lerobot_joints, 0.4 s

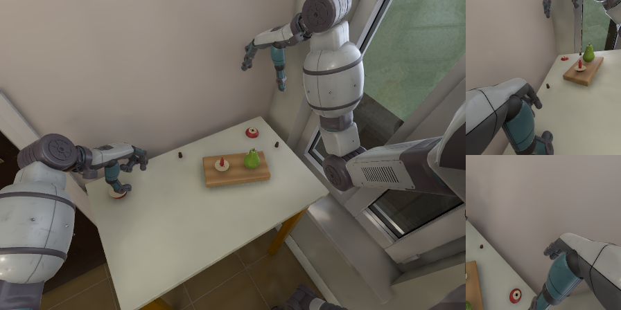R joints 42 19 15 130 25 -115 2, 592 -360 278, 0 0 -100, 100 0 0, 119, tips 21 -14 152, 30 130 154, 6 130 155. L joints 65 35 -51 87 85 -70 -30, 692 84 62, -25 -11 -96, -38 92 0, 37, tips 23 -19 142, 23 -97 144, 9 -54 92. Torso joints 489. Camera 229 197 723, 38 -47 -79, -72 -69 6
{"right_j1.pos": 41.5, "right_j2.pos": 19.5, "right_j3.pos": 14.9, "right_j4.pos": 130.0, "right_j5.pos": 25.1, "right_j6.pos": -114.9, "right_j7.pos": 1.9, "right_grip.pos": 100, "right_thumb_x.pos": 21.3, "right_thumb_y.pos": -13.5, "right_thumb_z.pos": 151.9, "right_index_x.pos": 30.0, "right_index_y.pos": 129.5, "right_index_z.pos": 153.6, "right_middle_x.pos": 5.7, "right_middle_y.pos": 130.2, "right_middle_z.pos": 154.5, "left_j1.pos": 65.1, "left_j2.pos": 35.3, "left_j3.pos": -50.5, "left_j4.pos": 86.9, "left_j5.pos": 85.0, "left_j6.pos": -69.8, "left_j7.pos": -29.7, "left_grip.pos": 31, "left_thumb_x.pos": 23.0, "left_thumb_y.pos": -18.8, "left_thumb_z.pos": 141.9, "left_index_x.pos": 22.9, "left_index_y.pos": -97.2, "left_index_z.pos": 143.6, "left_middle_x.pos": 8.5, "left_middle_y.pos": -54.5, "left_middle_z.pos": 92.5, "t1.pos": 488.8}

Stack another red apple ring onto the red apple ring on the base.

{"right_j1.pos": 41.4, "right_j2.pos": 19.5, "right_j3.pos": 14.9, "right_j4.pos": 130.0, "right_j5.pos": 25.1, "right_j6.pos": -114.9, "right_j7.pos": 1.9, "right_grip.pos": 100, "right_thumb_x.pos": 21.2, "right_thumb_y.pos": -13.5, "right_thumb_z.pos": 151.9, "right_index_x.pos": 30.0, "right_index_y.pos": 129.5, "right_index_z.pos": 153.6, "right_middle_x.pos": 5.7, "right_middle_y.pos": 130.2, "right_middle_z.pos": 154.5, "left_j1.pos": 65.6, "left_j2.pos": 35.8, "left_j3.pos": -49.4, "left_j4.pos": 79.0, "left_j5.pos": 87.8, "left_j6.pos": -70.1, "left_j7.pos": -37.2, "left_grip.pos": 31, "left_thumb_x.pos": 22.9, "left_thumb_y.pos": -18.7, "left_thumb_z.pos": 141.9, "left_index_x.pos": 22.9, "left_index_y.pos": -97.2, "left_index_z.pos": 143.6, "left_middle_x.pos": 8.5, "left_middle_y.pos": -54.5, "left_middle_z.pos": 92.6, "t1.pos": 489.2}
